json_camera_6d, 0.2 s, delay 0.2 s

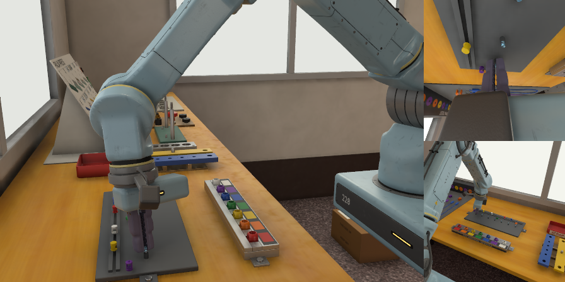R -101 146 610, 10 99 11, 82 -15 55, 4. Base. Camera 321, -1 -97 -24
{"arm": {"position": [-0.101, 0.146, 0.610], "rotation": [-0.559, -0.039, 0.828, 0.823, -0.146, 0.549], "gripper": 0.004}, "base": [0.000, 0.000, 0.000]}

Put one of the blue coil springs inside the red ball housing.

{"arm": {"position": [-0.062, 0.124, 0.614], "rotation": [-0.514, -0.047, 0.857, 0.853, -0.135, 0.504], "gripper": 0.000}, "base": [0.000, 0.000, 0.000]}
